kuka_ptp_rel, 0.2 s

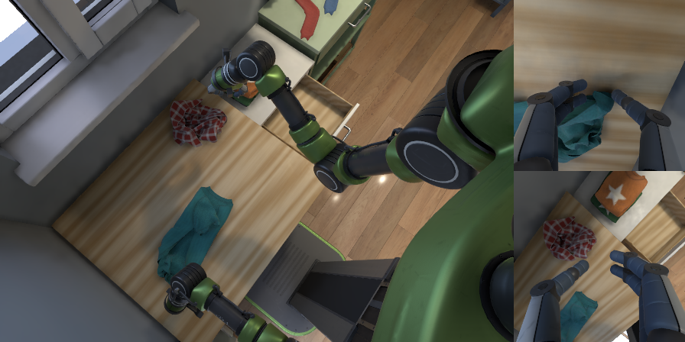R joints 8 8 112 25 -85 125, 571 -261 1053, 19 -17 -97, -68 -73 0, 30, tips 0 -24 146, 12 23 147, -12 23 147. L joints 3 -21 97 -41 -76 -85, 310 305 790, 0 0 -100, 2 100 0, 35, tips 0 27 145, 12 -26 146, -12 -26 146. Torso joints 754. Base. Camera 210 106 1918, 15 -24 -96, -79 -61 3

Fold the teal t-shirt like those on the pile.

R: GRIP(29.9)
L: PTP_REL {A1 0.34, A2 -1.13, A3 3.79, A4 0.37, A5 -1.78, A6 -2.04}
L: GRIP(44.0)
L: SET_thumb({thumb_x 0.0, thumb_y 8.2, thumb_z -0.1})
L: SET_index({index_x 0.0, index_y -7.9, index_z 0.1})
L: SET_middle({middle_x 0.0, middle_y -7.3, middle_z 0.0})
